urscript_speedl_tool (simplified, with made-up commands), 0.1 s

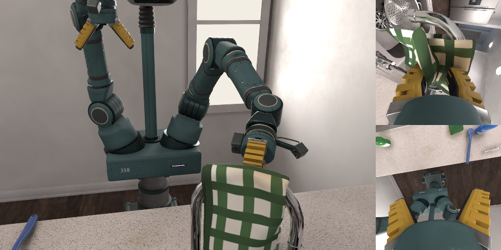R -213 104 835, 0 100 0, -98 0 -19, 87. L 125 314 535, -31 42 -85, -14 -91 -40, 35. Camera 625, 0 35 94, 100 0 0

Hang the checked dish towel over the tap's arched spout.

right: speedl(in_tool([0.000, 0.000, 0.000, 0.00, 0.00, 0.00]), a=5)
right: rq_move(1)
left: speedl(in_tool([0.000, 0.000, 0.000, 0.00, 0.00, 0.00]), a=5)
left: rq_move(158)
